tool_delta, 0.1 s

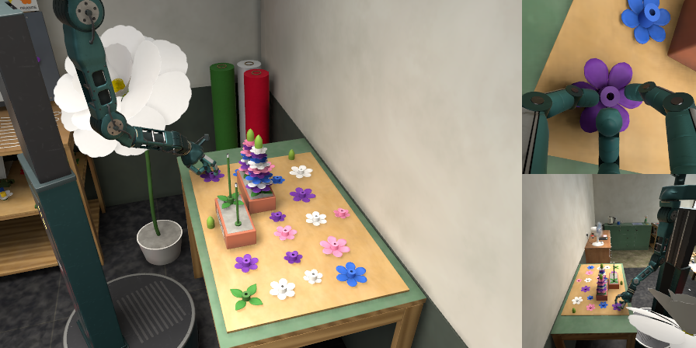R -218 953 1455, 52 85 8, 16 -1 -99, 32, tips 0 -22 145, 25 15 152, 19 -11 99. Base. Camera 1731, -1 55 84, 100 1 0

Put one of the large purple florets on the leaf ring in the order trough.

R498500503500500500501t500500500i500500500m500500500 B500500500
